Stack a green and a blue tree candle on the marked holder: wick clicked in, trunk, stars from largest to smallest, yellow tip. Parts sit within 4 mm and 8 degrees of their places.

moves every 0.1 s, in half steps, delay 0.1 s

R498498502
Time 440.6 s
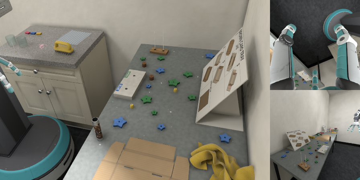C539 R358627424500600500521500598158t500410647i585472647m553573647r447573647l415472647e321484476

Ri502499499l498499499
Ri510497495l490497495
Ri519494489l481494489
Ri518494489l482494489
Ri516495489l484495489
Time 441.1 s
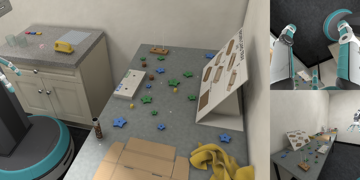C539 R358626424500600500521500598158t500410647i598468640m553573647r447573647l402468640e321484476

Ri512496491l488496491
Ri507498494l493498494
Ri504499496l496499496
hold
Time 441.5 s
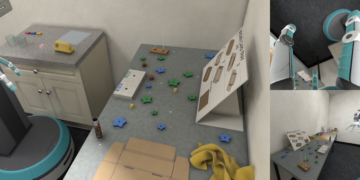C539 R358626424500600500521500598158t500410647i611464630m553573647r447573647l389464630e321484476

B502500499
B509499497
B518497494
B527495491
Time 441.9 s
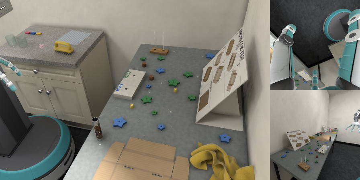C539 R360626423500600500522500598158t500410647i613464629m553573647r447573647l387464629e324484474

B535494488
B542493486
B546492484
B549491483
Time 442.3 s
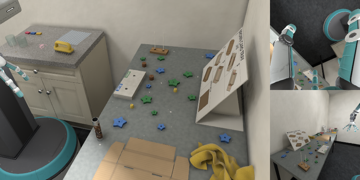C539 R373626413500600500526500597158t500410647i613464629m553573647r447573647l387464629e338484466

B551490482
B551491482
B548492483
B544492485
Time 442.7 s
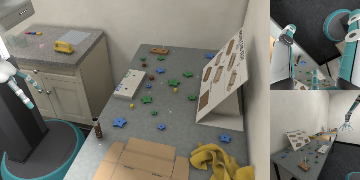C539 R386627400500600500530500595158t500410647i613464629m553573647r447573647l387464629e351484457

B539493487
B532494489
B524496491
B515497495
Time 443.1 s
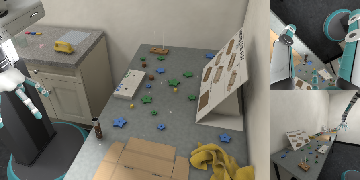C539 R396627390500600500534500594158t500410647i613464629m553573647r447573647l387464629e364484447

B507499498
B505500498
B511500496
B521499494
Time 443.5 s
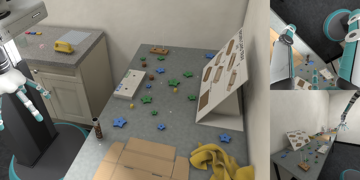C539 R398626388500600500535500594158t500410647i613464629m553573647r447573647l387464629e369484444

B530499491
B537499489
B542498487
B546498486
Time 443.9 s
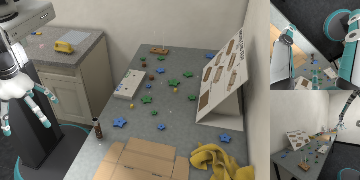C539 R409626380500600500538500593158t500410647i613464629m553573647r447573647l387464629e381484437

B549498485
B551498484
B551498484
B549498485
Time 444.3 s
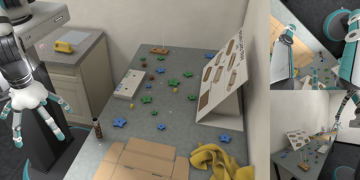C539 R422626369500600500542500591158t500410647i613464629m553573647r447573647l387464629e394484429

B545498486
B540498488
B534499490
B527499492
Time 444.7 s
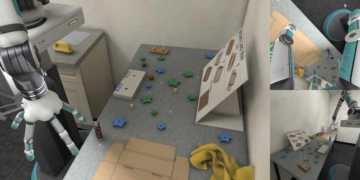C539 R435627357500600500545500589158t500410647i613464629m553573647r447573647l387464629e411484417

B518499494
R498498502 B509500497
hold
hold
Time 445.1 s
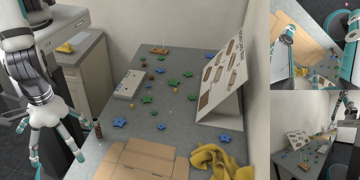C539 R438627354500600500546500589158t500410647i613464629m553573647r447573647l387464629e415484414

hold
hold
hold
hold
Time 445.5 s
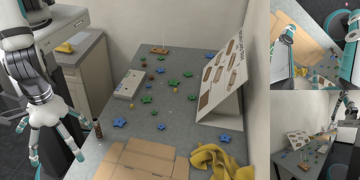C539 R438627355500600500547500589158t500410647i613464629m553573647r447573647l387464629e415484414

hold
R499498504
R507500519500502500500t500504500m498497500r502497500
R516502541500506500500t500507500m496494500r504494500
R528504569500508500500t500510500m494492500r506492500
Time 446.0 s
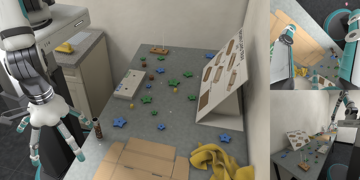C539 R440627357500600500547500588158t500412647i613464629m552571647r448571647l387464629e416483416

R536506591500510498500t500511500m494492500r506492500
R543506602500512498500t500509500m494492500r506492500
R542508604500514500500t500507500m494491500r506491500
R542508604500512500500t500505500m494491500r506491500
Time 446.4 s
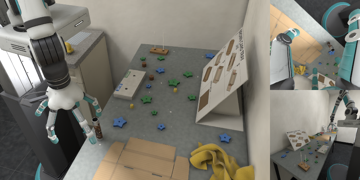C539 R447628373500600500553500585137t500424647i613464629m545562647r455562647l387464629e419481423

R544508604500512500500t500505500m494491500r506491500
R544508604502512498500t500506500m493491500r507491500
R544508604502514498500t500507500m493491500r507491500
R542508604502514498500t500508500m493491500r507491500
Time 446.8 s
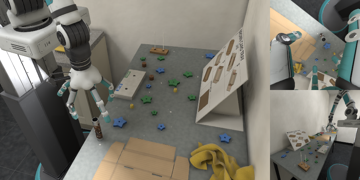C539 R458630398500600499562501578112t500432647i613464629m537550647r463550647l387464629e425478434

R542508604500512498500t500508500m493491500r507491500
R544508604500512498500t500508500m493491500r507491500
R544508604502512498500t500508500m493491500r507491500
R544508604502512500500t500508500m493490500r507490500
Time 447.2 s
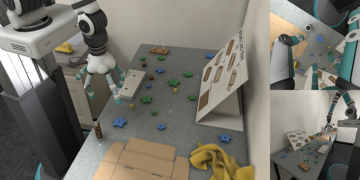C539 R466632418500600499569501573091t500441647i613464629m529541647r470541647l387464629e429477441

R545508602502512500500t500509500m493490500r507490500
R545508602502514498500t500510500m493490500r507490500
R545508602502514498500t500511500m493490500r507490500
R545508602502512498500t500512499m493490499r507490499
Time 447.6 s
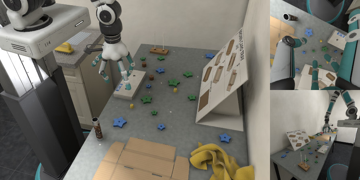C539 R477634443500600499576501565062t500453647i613464629m520528647r480528647l387464629e437479453

R545508602502512498500t500512499m493490499r507490499
R545508602504512499500t500511500m496495500r504495500
R545506602504512499500t500511500m497496500r503496500
R544508604502512500500t500511500m498497500r502497500
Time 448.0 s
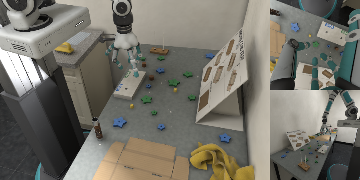C539 R487636465500600499582501557037t500467647i613464629m514519647r486519647l387464629e443482464

R546508604502512500500t500511500
R547508603502514498500t500507497i499500501m495493497r505493497l501500501
R547506603502514498500t500501500i500500501m499499500r501499500l500500501
R545506602502512500500t500501500
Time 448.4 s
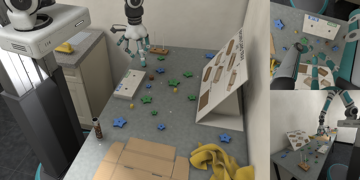C539 R496638484500600499587501550024t500479646i613464629m511516646r489516646l387464629e448486472

R545508602502512500500t500507498i498500502m497496498r503496498l502500502
R545508602502512498500t500517491i495502505m492488492r508488492l505502505
R545508602502512498500t500500501i500500499m501502501r499502501l500500499
R545506602502514500500
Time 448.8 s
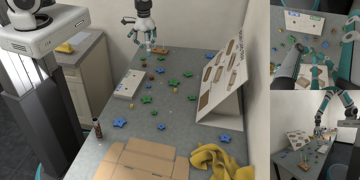C539 R506640507500600499591501542011t500486643i611464631m508511644r492511644l389464631e453493484

R543506602502514500500m505508504r495508504
R543506602500512498500i504499496l496499496
R543508602500512498500i504499496l496499496
R543508602502512498500
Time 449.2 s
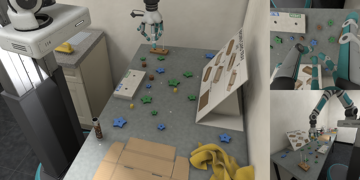C539 R516642529500600499595501533023t500481646i609465633m511516646r489516646l391465633e457502495

R543506602502512498500
R545506602502512500500
R543506602502512500500
R540506593500510498500
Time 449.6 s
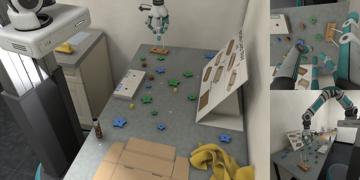C539 R527644554499600499597501523024t500480647i610465632m512516646r488516646l390465632e462520507

R534506582500508498500
R525504563
R517502543
R510500526
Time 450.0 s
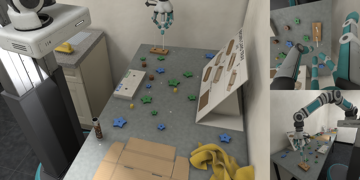C539 R534646570499600499598501518024t500480647i610465632m512516646r488516646l390465632e464535514

R504500513
hold
R498498500
hold
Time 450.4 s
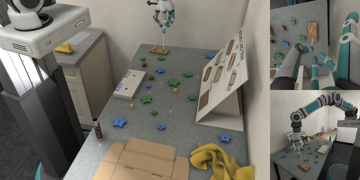C539 R535646573500600499598500518024t500480647i610465632m512516646r488516646l390465632e465537515

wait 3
R496496497
R494494497
hold
hold
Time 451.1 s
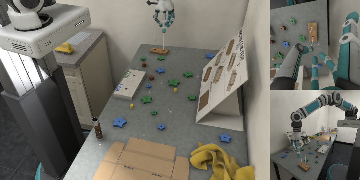C539 R535645573500600500598500518024t500480647i610465632m512516646r488516646l390465632e464536514

hold
R498498498
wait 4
R491512491
R488528484
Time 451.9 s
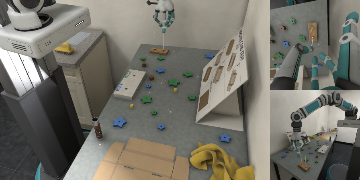C539 R535646573500600499598500518024t500480647i610465632m512516646r488516646l390465632e464536514

R488538484
R492544489
R495556493
R498566498t500502500m499499500r501499500l497499497
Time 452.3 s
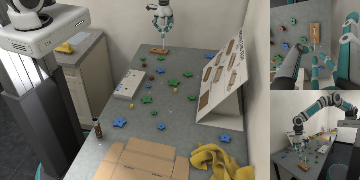C539 R533654570500600499598500518024t500480647i610465632m512516646r488516646l390465632e465538514

R496570497t500504500m497496500r503496500
R496568499t500503499i502499498m498498499r502498499
R498564500t500501500i503499497m499499500r501499500
R498558498
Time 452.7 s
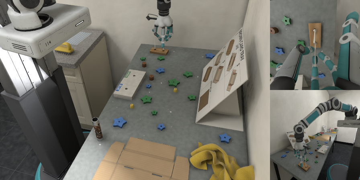C539 R533668570500600499598501518018t500483646i609465632m510514646r490514646l391465632e467550515

R496540497t500503499i503499497m499498499r502498499l497499498
R496524497t500501500i504499496m500499500r500499500l497499497
R498512500t500501499i503499497m499499499r501499499
R496510499t500503498i501499499m498497498r502497498l501500501
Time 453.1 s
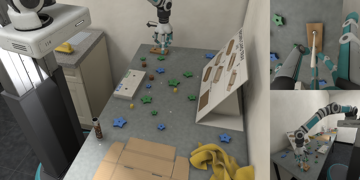C539 R533679570500600499598501518015t500485646i609465633m510513646r491513646l389464631e467560516

R498504500t500499500i504499497m500501500r499501500l499499499
R496502497t500502500i503499497m499499500r501499500l501500501
Rt500503499i499500501m499498499r501498499l503501503
Rt500499501i502499498m501501501r499501501l499500499
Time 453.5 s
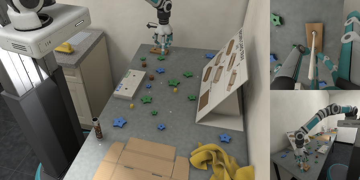C539 R533679570500600500598500518014t500485645i611464631m509512645r491512645l389464630e467561516

Rt500501501m499499501r501499501
Rt500501502m499499502r501499502l497499497
Rt500503501m498497501
Rt500504500m497496500r503496500
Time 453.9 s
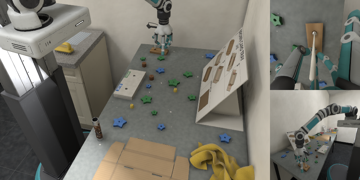C539 R533680570500600500598500518011t500488647i612464630m508511647r492511647l390464632e467561516

Rt500505500m497495500r503496500
Rt500505500m496495500r503495500
Rt500505500m495494501r505495501
Rt500501499m495495501r505495501
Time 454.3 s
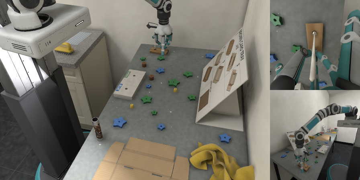C539 R533680570500600499598500518002t500492647i612464630m507507648r493507648l390464632e467561516

Rt500504497i499500500m496496496r504497496l499500499
Rt500506496i496501503m496496493r504496494l502501502
Ri494502505r502498495l505501504
Ri496502504m497497496l505502504
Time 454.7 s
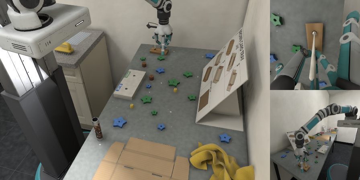C539 R533680570500600500598500518000t500492647i609464633m505506648r495506648l391465633e467561516

Ri498501502l505501504
R498484498m498496498l505502504
R498466498
R498438500t500503498m498496498r501499499l501500501
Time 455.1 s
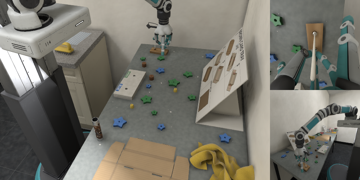C539 R533679570500600499598501518000t500494646i603467637m506507647r495506647l396466637e467560516

R496418499i501500499l498499499
R498408500t500504497l497499498
R496412497r501498499
R493430493
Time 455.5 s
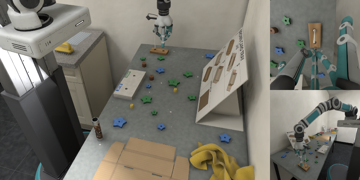C539 R533664570500600500598500518000t500493646i602467638m506507647r494507647l397466638e466546515

R488450486
R473470463500498500500
R455482438
R440494418500498500500t500505498
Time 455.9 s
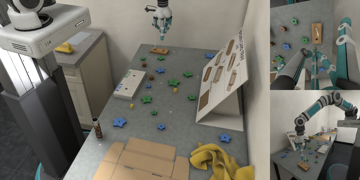C539 R530652565500600500598500519000t500494646i601468639m506507647r494507647l396466637e463528511

R435502411500496500500t500505497
R434510407500496502500i503499498l501500500
R434514407498496502500t500505497m497495497r502497498l501500501
R434516407i502499498l502501502
